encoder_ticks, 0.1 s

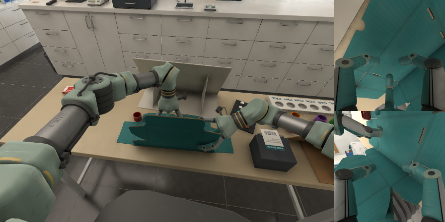R joints 72 30 -95 75 -61 66 -75, 503 -16 71, -25 78 -57, -36 -62 -70, 67, tips 0 -42 144, 35 21 144, -37 21 144. L joints 78 16 -91 56 -119 103 -98, 578 123 31, -19 -7 -98, -24 -96 11, 45, tips 0 30 133, 26 -15 133, -26 -15 133. Torso joints 424. Base. Camera 107 19 610, 68 16 -72, 23 -97 0
2871,2390,971,2896,1356,2805,1200,67,0,-42,144,35,21,144,-37,21,144,2932,2235,1009,2682,690,3221,930,45,0,30,133,26,-15,133,-26,-15,133,424,0,0,2048

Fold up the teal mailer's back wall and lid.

2845,2369,971,2875,1353,2785,1194,66,0,-42,144,35,20,143,-35,20,143,2932,2235,1009,2682,690,3221,930,44,0,31,133,26,-16,133,-26,-16,132,424,0,0,2048
